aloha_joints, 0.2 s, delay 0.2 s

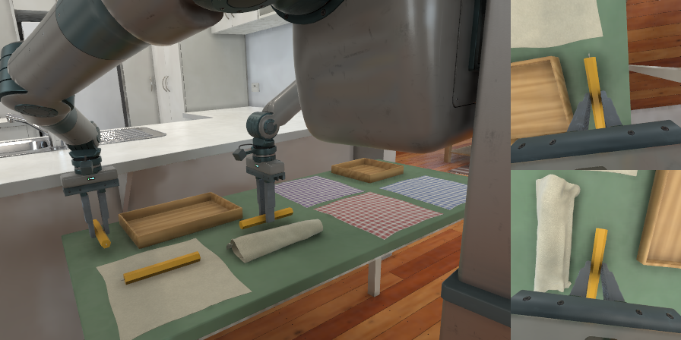R joints 84 32 -122 106 73 -59 -1, 527 -171 34, 0 0 -100, 99 -15 0, 24. L joints 77 17 -106 44 96 -67 21, 771 216 38, 0 0 -100, 12 99 0, 24. Torso joints 739. Base. Camera -175 437 413, 75 -61 -25, -64 -76 -5
[1.341, 0.292, -1.858, 0.767, 1.671, -1.163, 0.370, 0.18, 1.470, 0.561, -2.125, 1.857, 1.278, -1.023, -0.013, 0.18, 0.739, 0.000, 0.000, 0.000]

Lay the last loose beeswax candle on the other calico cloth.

[1.384, 0.323, -1.852, 0.839, 1.668, -1.196, 0.406, 0.15, 1.505, 0.574, -2.110, 1.893, 1.306, -1.052, -0.013, 0.15, 0.739, 0.000, 0.000, 0.000]
